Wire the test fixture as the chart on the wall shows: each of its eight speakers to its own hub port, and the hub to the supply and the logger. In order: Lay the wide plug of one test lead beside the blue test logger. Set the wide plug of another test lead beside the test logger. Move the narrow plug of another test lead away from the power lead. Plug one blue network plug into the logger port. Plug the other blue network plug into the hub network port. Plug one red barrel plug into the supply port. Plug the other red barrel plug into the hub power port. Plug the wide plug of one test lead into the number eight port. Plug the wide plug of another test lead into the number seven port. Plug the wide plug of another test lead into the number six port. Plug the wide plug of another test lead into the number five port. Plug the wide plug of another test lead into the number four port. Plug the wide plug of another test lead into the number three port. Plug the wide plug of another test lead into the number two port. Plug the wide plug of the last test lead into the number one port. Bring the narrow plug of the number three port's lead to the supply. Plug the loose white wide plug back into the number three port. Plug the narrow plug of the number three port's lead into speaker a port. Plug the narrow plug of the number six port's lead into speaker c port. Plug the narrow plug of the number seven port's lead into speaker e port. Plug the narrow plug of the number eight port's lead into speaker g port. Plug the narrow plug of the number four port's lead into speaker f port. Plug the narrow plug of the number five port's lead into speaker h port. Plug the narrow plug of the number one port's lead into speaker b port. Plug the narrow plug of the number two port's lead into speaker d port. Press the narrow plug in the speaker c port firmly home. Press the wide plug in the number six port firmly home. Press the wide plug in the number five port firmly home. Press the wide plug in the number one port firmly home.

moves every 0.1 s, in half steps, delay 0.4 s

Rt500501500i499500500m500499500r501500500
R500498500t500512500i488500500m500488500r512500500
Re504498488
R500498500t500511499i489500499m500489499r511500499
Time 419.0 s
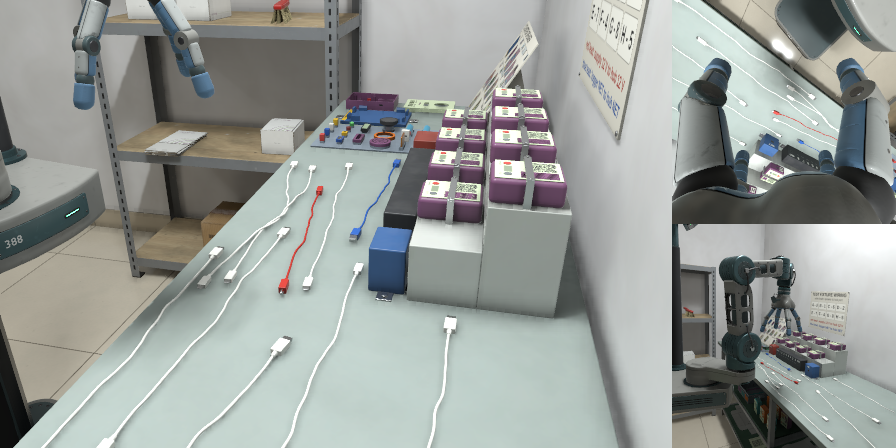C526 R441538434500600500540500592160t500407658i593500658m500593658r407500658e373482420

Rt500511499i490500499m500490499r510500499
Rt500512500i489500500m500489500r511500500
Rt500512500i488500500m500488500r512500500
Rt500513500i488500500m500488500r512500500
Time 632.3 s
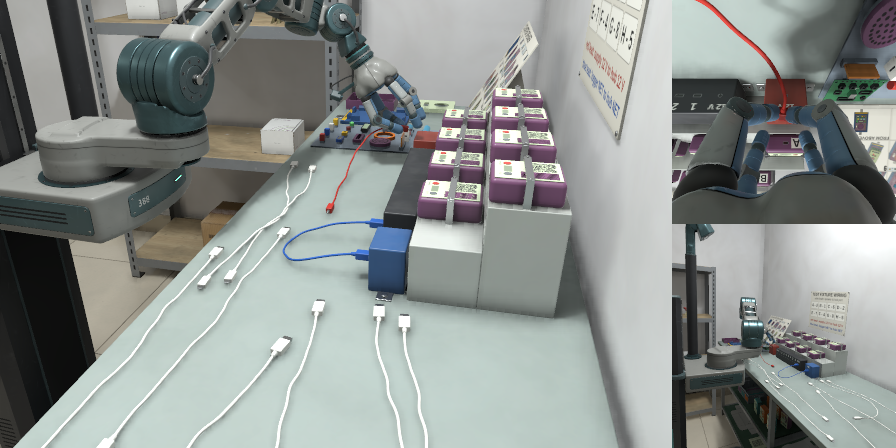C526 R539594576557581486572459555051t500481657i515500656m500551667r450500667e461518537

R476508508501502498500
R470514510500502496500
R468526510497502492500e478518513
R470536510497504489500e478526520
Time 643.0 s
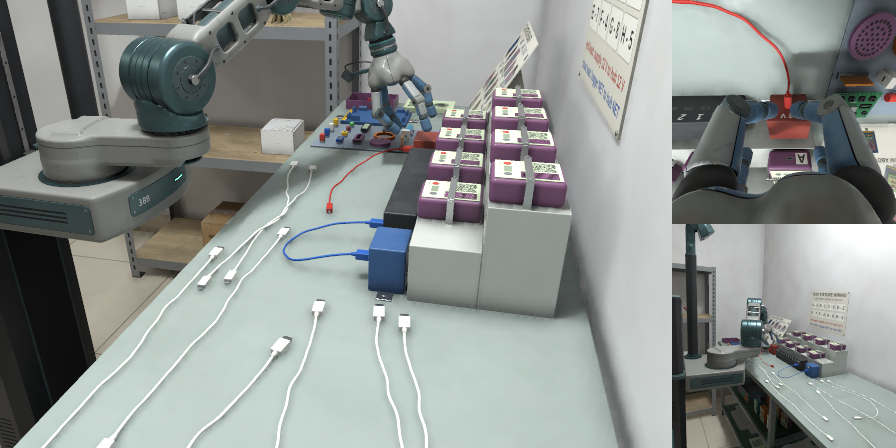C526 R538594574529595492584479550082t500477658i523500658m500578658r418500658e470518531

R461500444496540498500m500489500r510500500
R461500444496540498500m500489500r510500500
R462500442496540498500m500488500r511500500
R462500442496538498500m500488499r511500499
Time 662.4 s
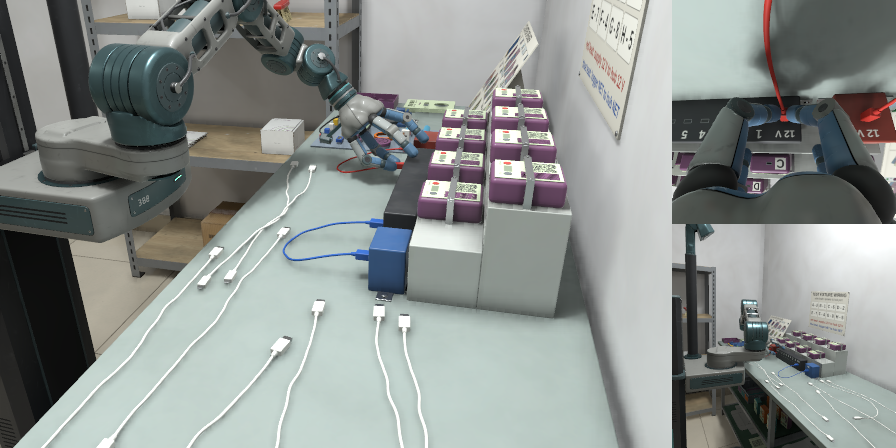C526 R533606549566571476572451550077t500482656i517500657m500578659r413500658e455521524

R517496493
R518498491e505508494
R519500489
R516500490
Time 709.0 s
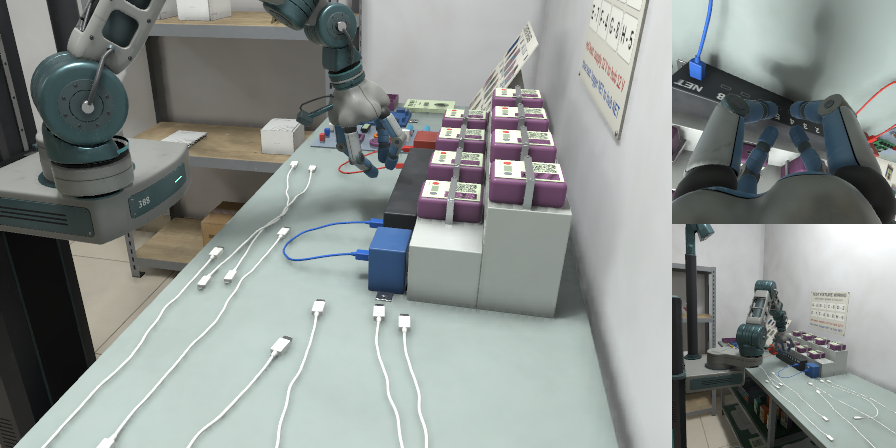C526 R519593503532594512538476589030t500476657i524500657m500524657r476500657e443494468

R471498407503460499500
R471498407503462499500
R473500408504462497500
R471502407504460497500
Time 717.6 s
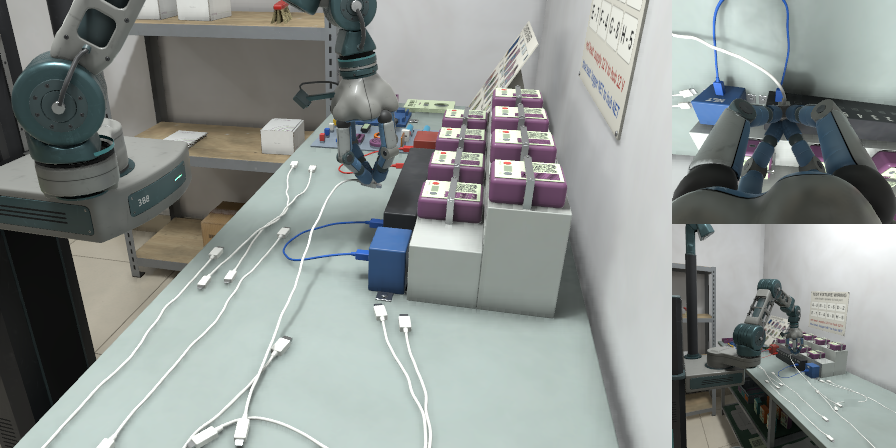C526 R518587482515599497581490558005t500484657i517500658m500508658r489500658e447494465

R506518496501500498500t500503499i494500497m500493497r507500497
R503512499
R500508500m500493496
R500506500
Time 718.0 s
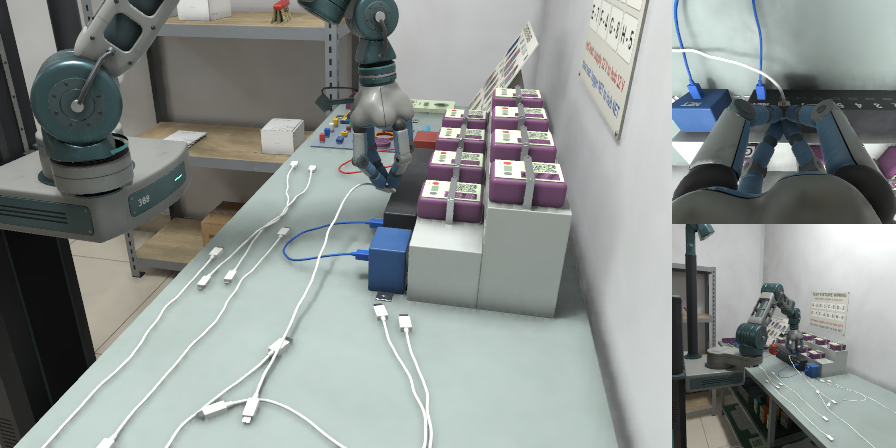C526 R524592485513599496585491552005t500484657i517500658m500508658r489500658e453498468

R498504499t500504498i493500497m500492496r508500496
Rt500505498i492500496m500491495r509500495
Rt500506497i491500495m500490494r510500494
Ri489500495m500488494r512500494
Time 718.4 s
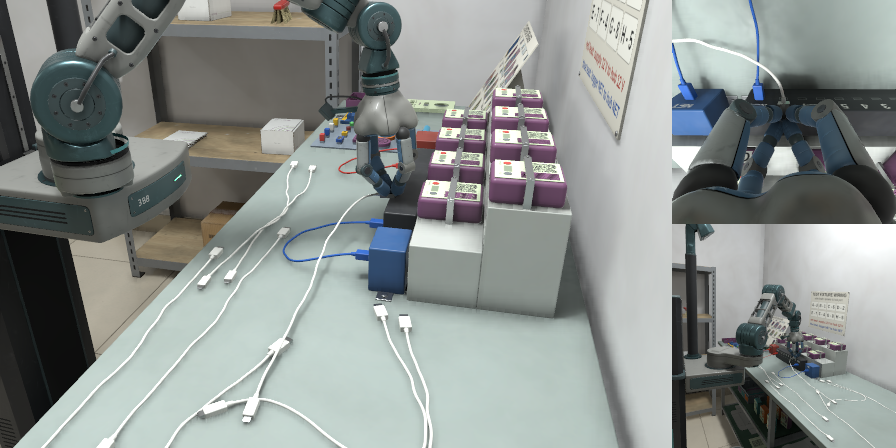C526 R525595485514599496585490552006t500483657i516500658m500508658r488500658e454499468

Rt500497500i502500500m500488494r512500494
hold
Rt500497500
Rt500497499m500488493
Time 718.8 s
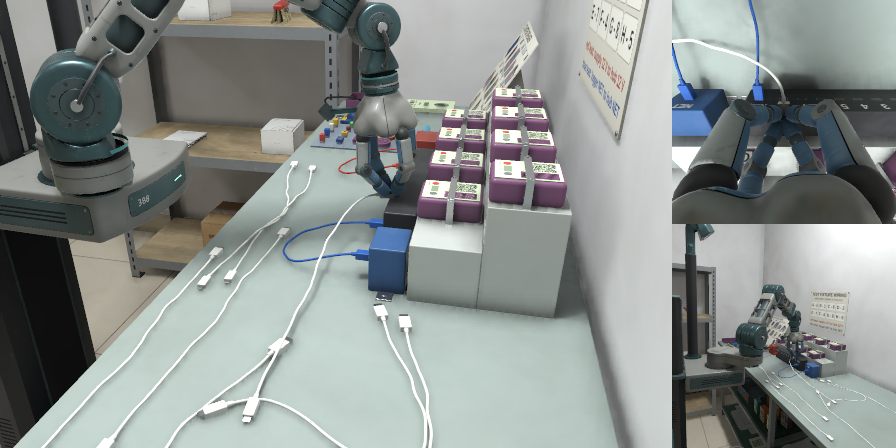C526 R525595485514599496585490552005t500483657i516500657m500508658r489500658e454499468

Rt500497499i502500499
Rt500497500i502500500
Rt500495501i502500500
Rt500495501i502500500
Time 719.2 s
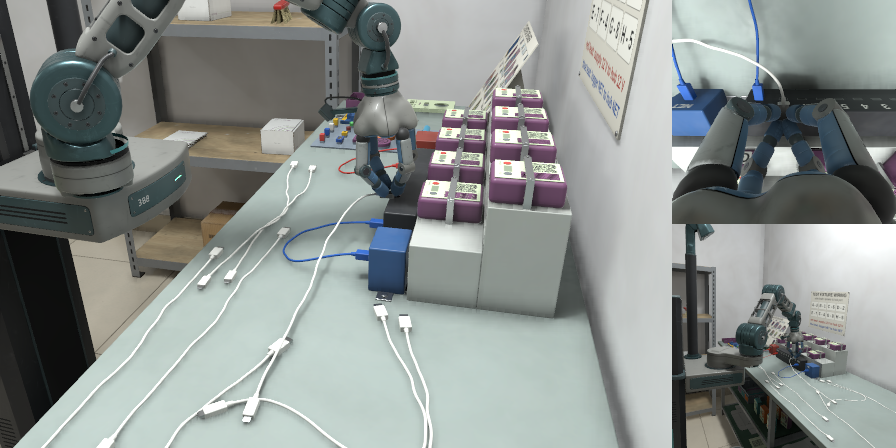C526 R525595485514599496585490552008t500480657i517500657m500508658r489500658e454499468

Rt500495501i502500500
Rt500495501i502500500
Rt500496500i502500500
Ri502500500
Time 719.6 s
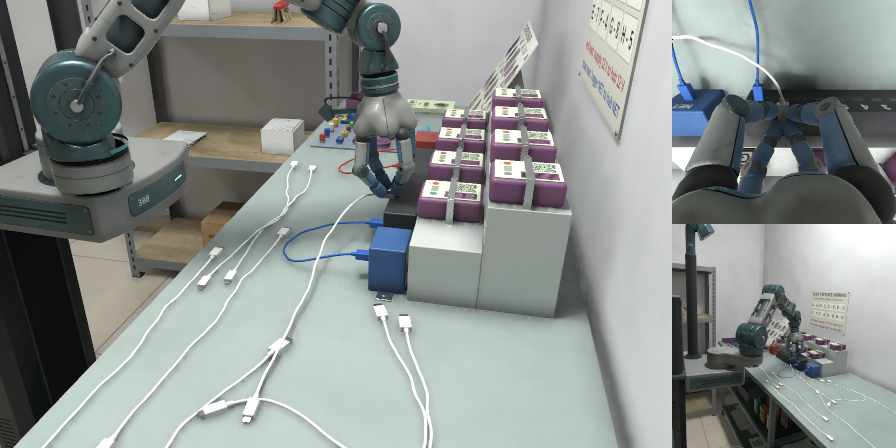C526 R525595485514599496585490552014t500475657i520500657m500507658r489500658e454499468

Ri503500500
Ri503500500
R500502500500500496500i503500500
R497504501498500490500i504500500
R495504502495500479500i504500501
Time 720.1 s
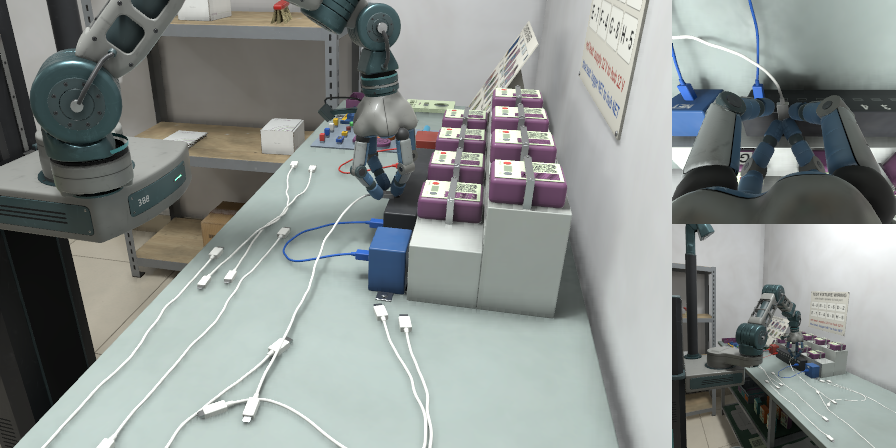C526 R525595485514599496585490552019t500469657i523500657m500507658r489500658e454499468

R493506501492500471500
R490506502490500466500
R491506500491500464500
R493508501491500464500e461500514
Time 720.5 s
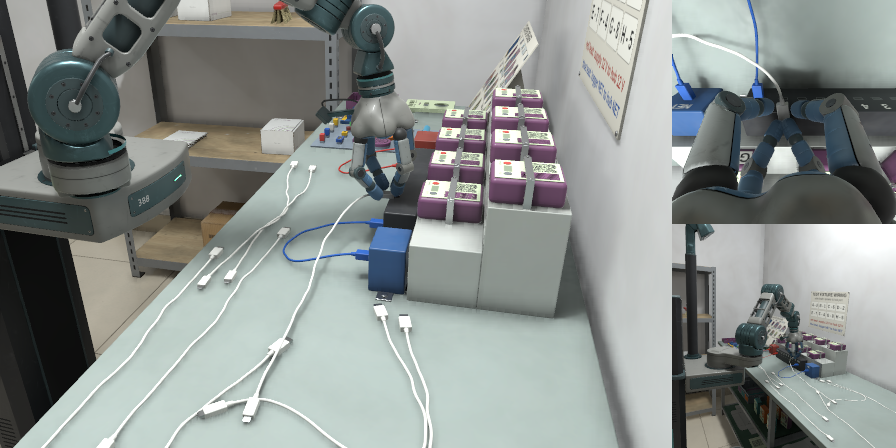C526 R525595485519598496584486552019t500469657i526500657m500507658r489500658e453498468

R495508502491500469500e469504516
R495506502492500476500e478506516
R497504501495500484500
hold
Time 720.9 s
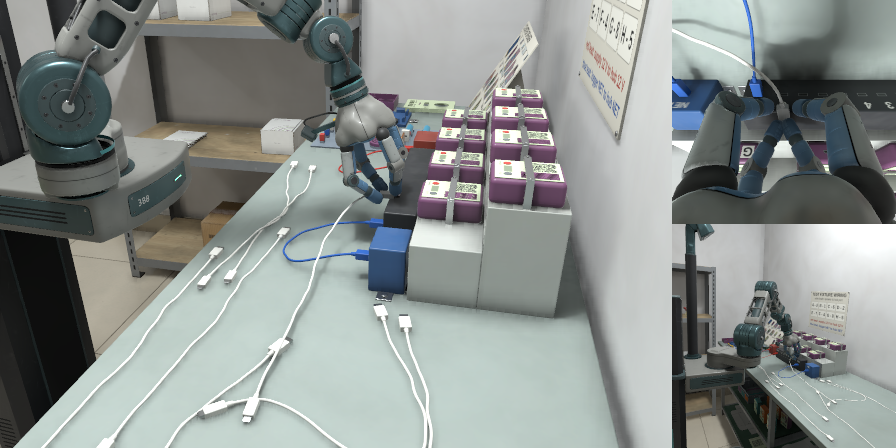C526 R524596485546588489577467554019t500469657i528500658m500507658r489500658e442495470

R500502500499500497500
R500502500
hold
Rt500505500i495500500m500498500r506500499
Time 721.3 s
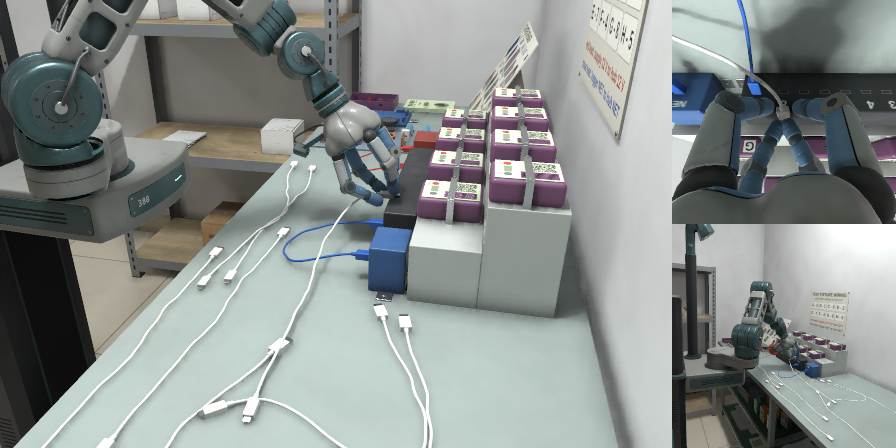C526 R523596486557581486573459555019t500469657i528500658m500507658r489500658e439496472

Rm500499500r505500500
Rt500505500i494500500r505500499
Rt500505500i494500500r502500498
Rt500505500i494500500r503500498
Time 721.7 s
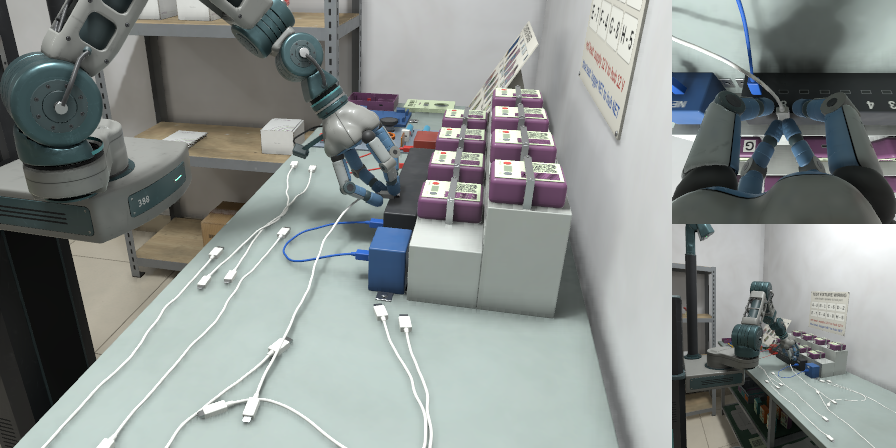C526 R523596486557581486572459555019t500470657i528500658m500507658r488500658e439496473

Rt500501499i498500499m500496498r506500497
Rt500506496i490500494m500487492r516500492
Rt500512494i481500489m500479487r524500486
R497500501t500515492i476500486m500473482r529500481
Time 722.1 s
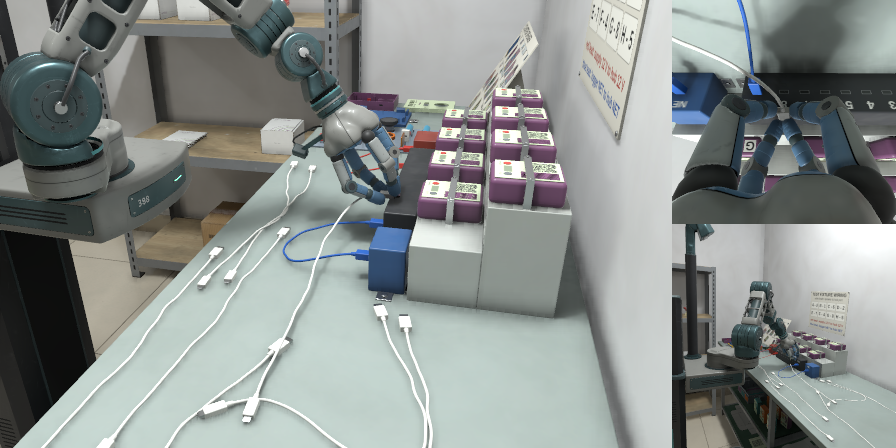C526 R523596486557581486572459555014t500476658i522500658m500509659r487500659e438496473

R493498501i478500488m500474483
R487496503t500513494r528500482
R482492504t500508497i485500493m500481489r521500488
R479492505
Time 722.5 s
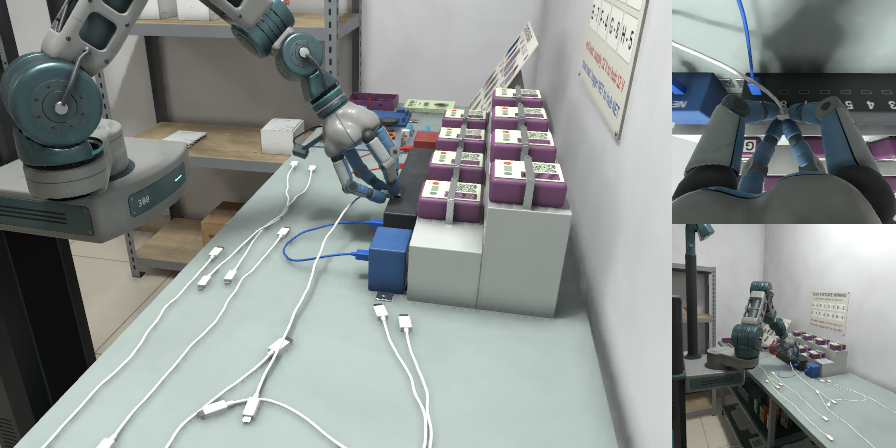C526 R523596486557581486572459555010t500478656i519500656m500507658r490500659e438496473

R479494505
R484496505
R489498503
hold
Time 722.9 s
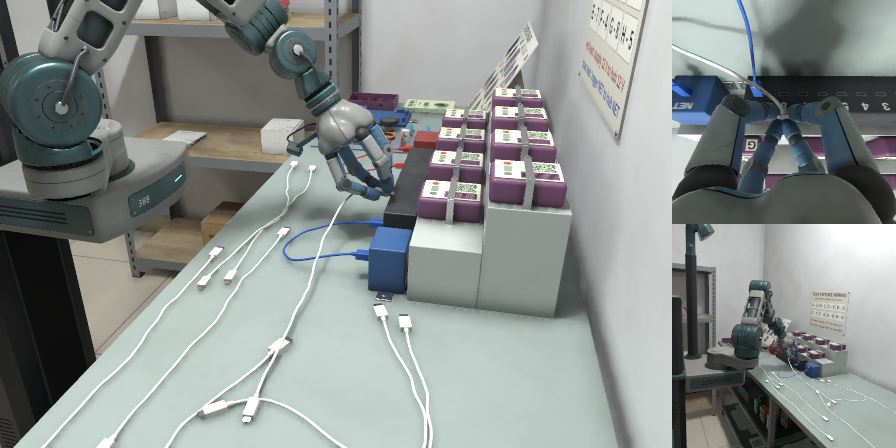C526 R520595486557581486572459555010t500478656i519500657m500507658r489500659e436495472

R499500502
hold
hold
hold
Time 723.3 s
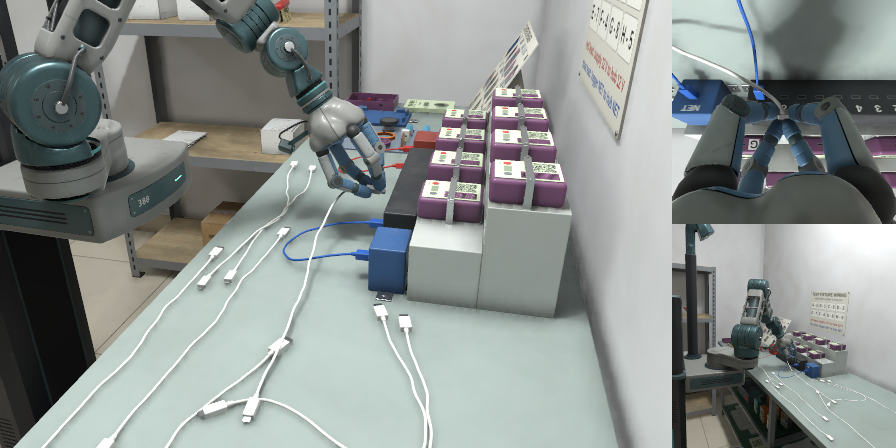C526 R517594487557581486572459555010t500478656i519500657m500507658r489500659e434494472

Rt500508497m500504500r496500500
hold
Rm500505501r491500503
Rm500510504r490500504
Ri486500493m500510504r490500504
Rt500509496m500510503r490500503
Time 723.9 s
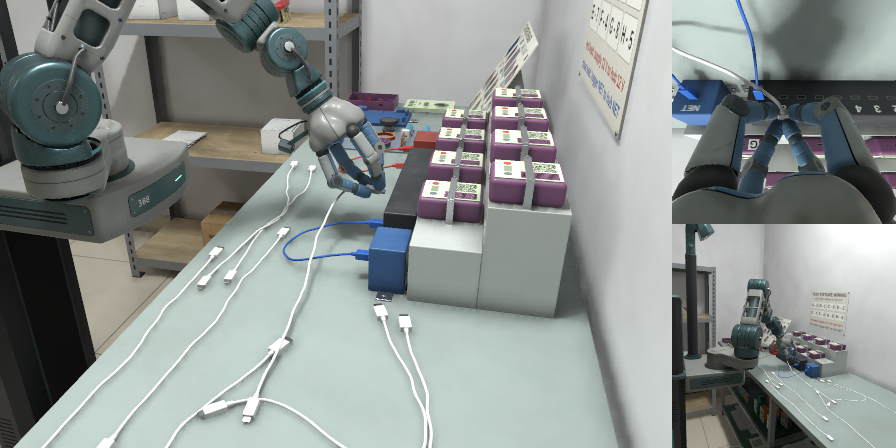C526 R517594487557581486572459555012t500477656i519500657m500509658r487500659e434494472

Ri487500493m500510503r490500502
Rm500510503r489500502
Rm500510502r489500502
Rt500510496m500511502r489500502
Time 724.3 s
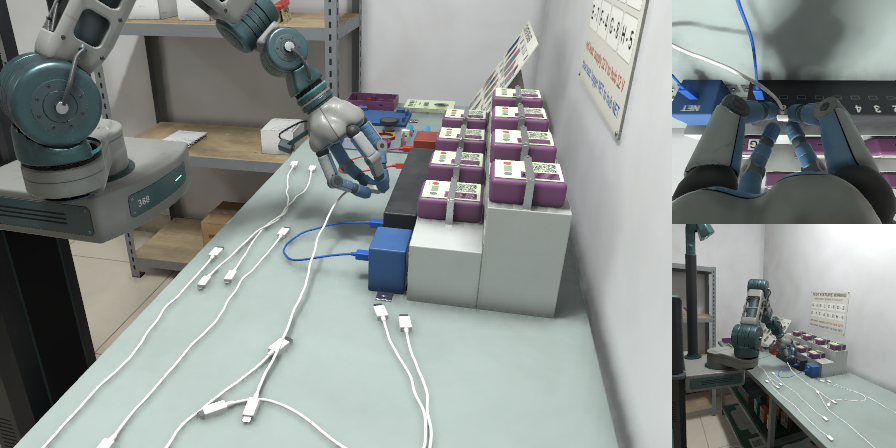C526 R517594487557581486572459555022t500477657i518500656m500518661r476500663e434494472

Ri488499494m500511502r489500501
hold
hold
R490502502
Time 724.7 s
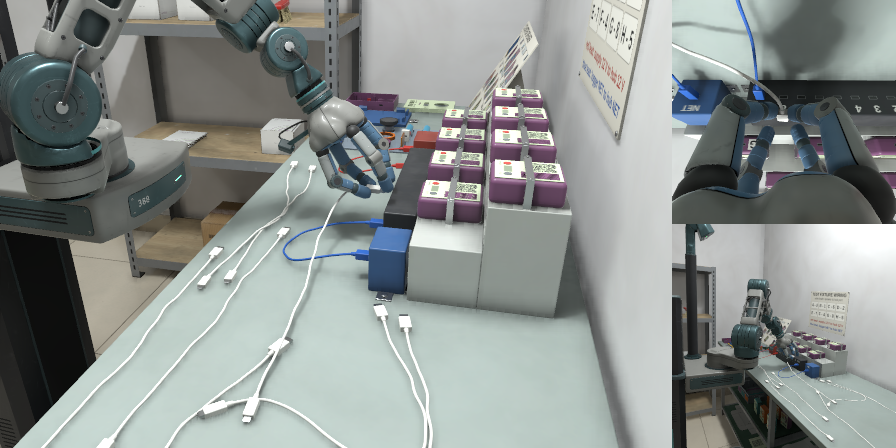C526 R517594487557581486572459555034t500477657i518500656m500530664r464500666e434494472

R479504505
R469512509500502496500
R464524509499504493500
R464538509497506489500
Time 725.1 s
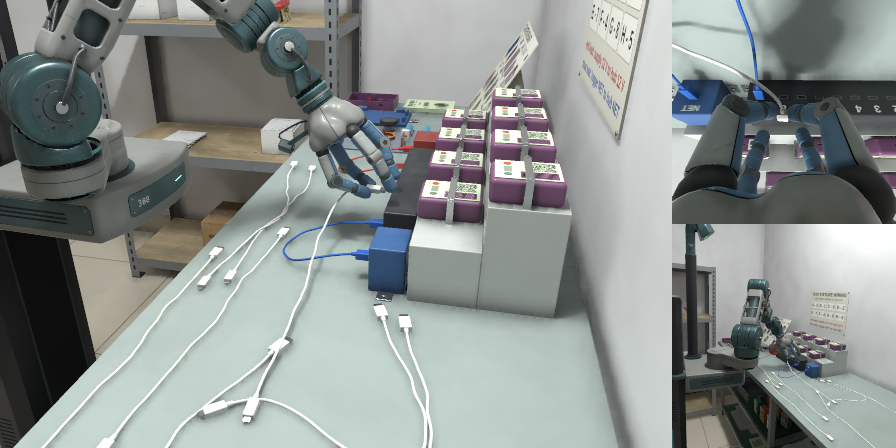C526 R517594487557581486572459555043t500477657i518500656m500539666r455500666e434494472

R471546508496506487500e509520547
R481540506496506487500e514520548
R489526503497504492500e513518536
R493512501
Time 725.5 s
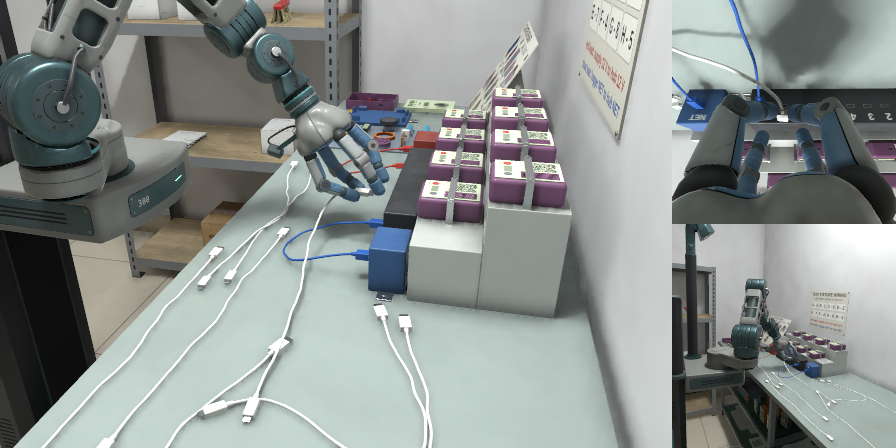C526 R510598489560579484572456554043t500477657i518500656m500539666r454500666e431495477

R497504501499500497500
hold
R500500500500500500500
Rm500504499r496500499
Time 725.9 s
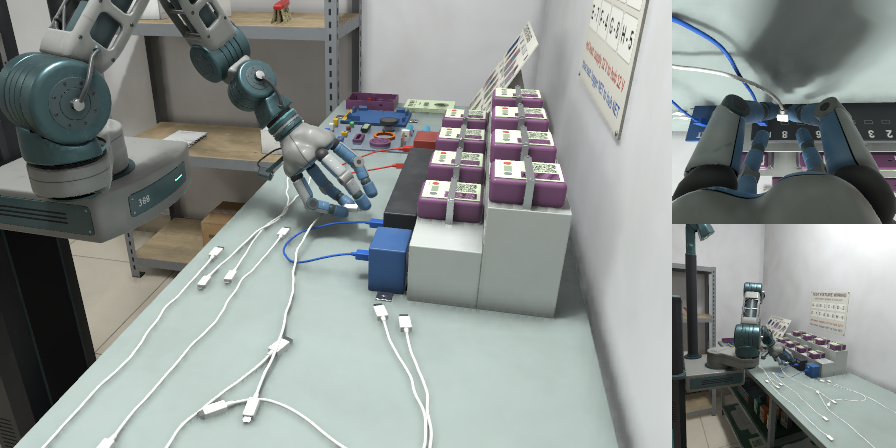C526 R507605490565574480570452553043t500477657i518500656m500539666r454500666e434498483

Rr495500499
Rm500504499r494500499
Rm500504499r492500500
Rm500504499r492500500
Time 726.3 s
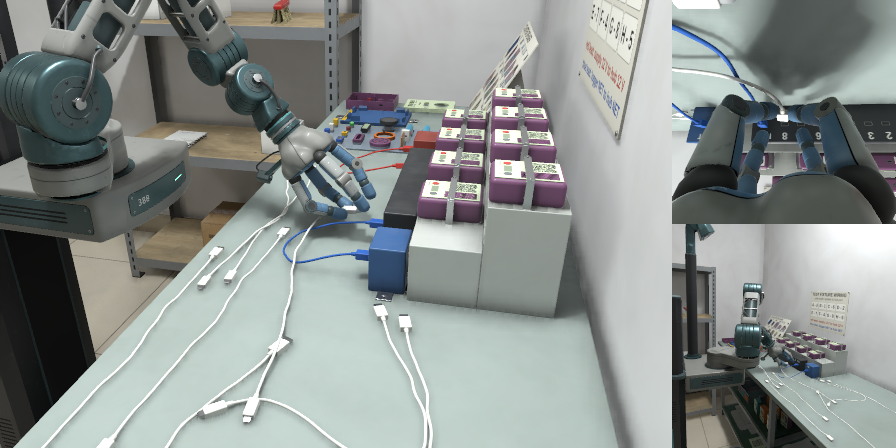C526 R507605490565573480570452553043t500477657i518500656m500539666r454500666e434499484

Rm500504499r492500499
Rm500506499r493500499
Rm500507500r493500499
hold
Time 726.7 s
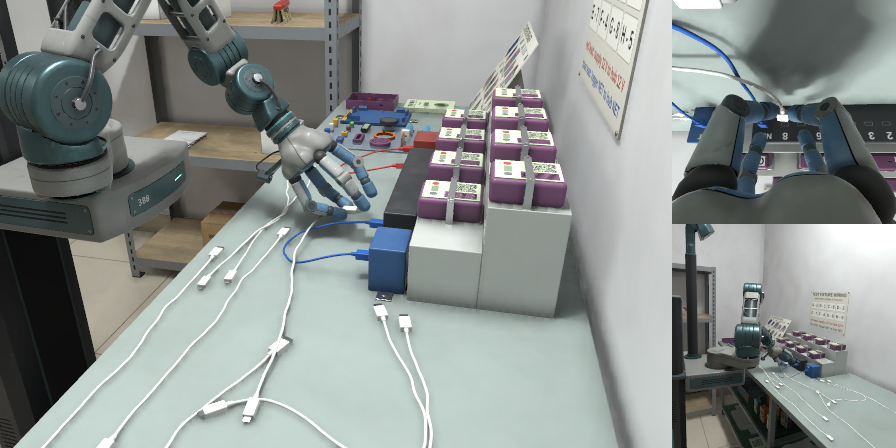C526 R507605490565573480570452553048t500477657i518500656m500544665r448500665e434499484

hold
Rm500504499r493500499
Rm500506499
Rm500506499r493500498
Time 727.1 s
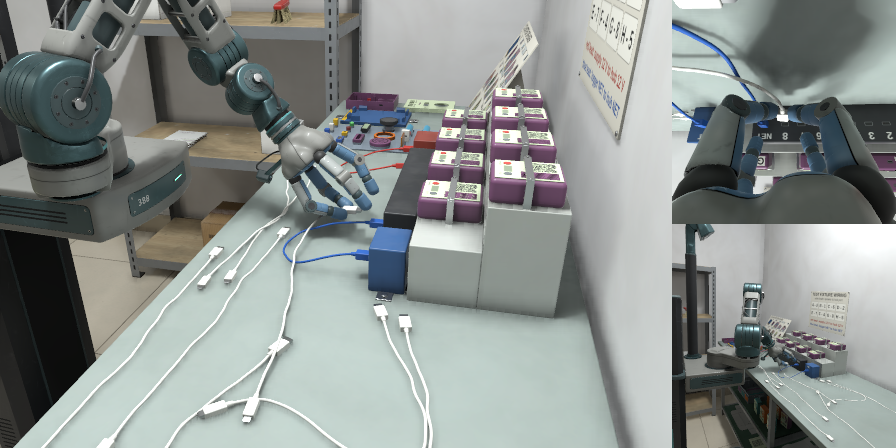C526 R507605490565573480570452553055t500477657i518500656m500551664r438500665e434499484

Rm500507499r494500498
Rm500507499r494500498
Rm500507499r493500498
Rm500507499r492500498
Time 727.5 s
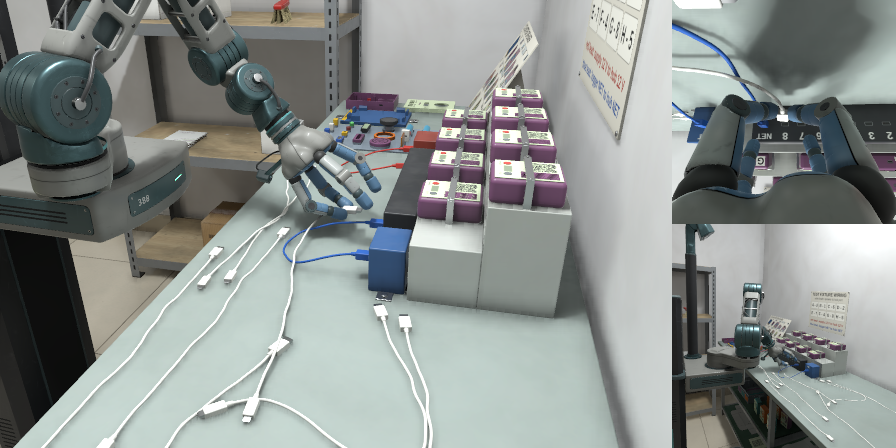C526 R507605490565573480570452553060t500477657i518500656m500556664r432500664e434499484

hold
hold
Rm500507498r493500497
hold
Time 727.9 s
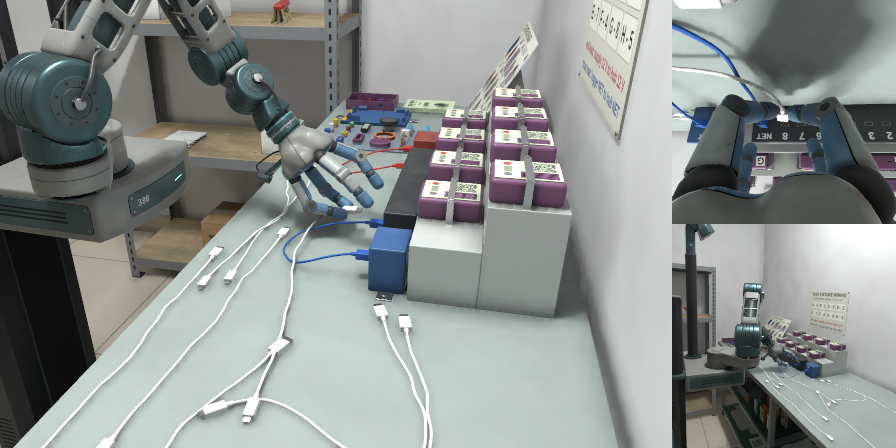C526 R507605490565573480570452553069t500477657i518500656m500565662r423500661e434499484

Rm500507498r495500498
Rm500507498r497500499
Rm500507498
Rm500507498
hold
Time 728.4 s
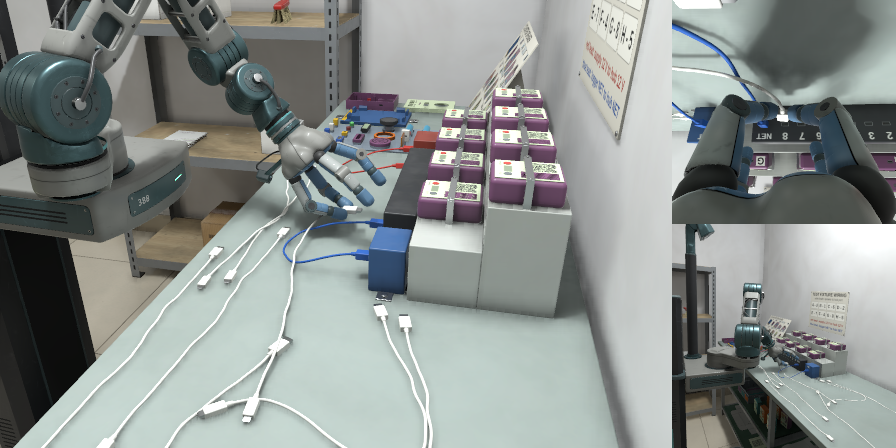C526 R507605490565573480570452553076t500477657i518500656m500572661r416500658e434499484

hold
hold
R507500499497500501500
R515502497495500502500
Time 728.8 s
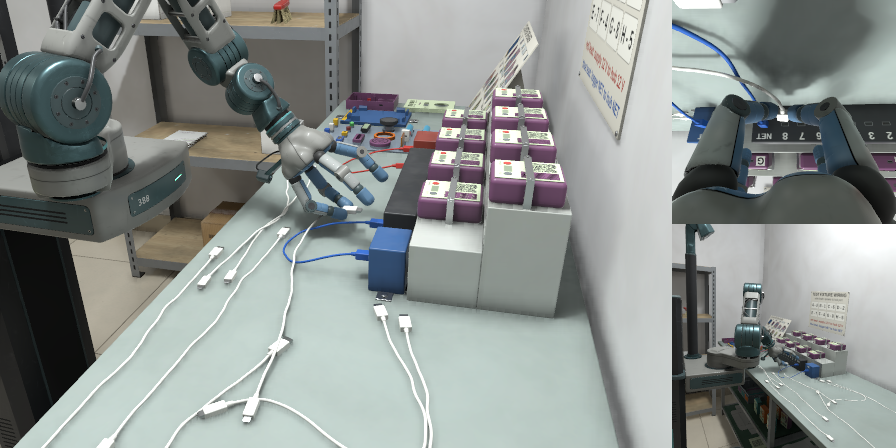C526 R507605490565573480570452553084t500477657i518500656m500580659r413500658e434499484

R527504496490498502500e529504513
R535506493488496501500e538508517
R537506494488498501500
R530502495491500500500
R518502496
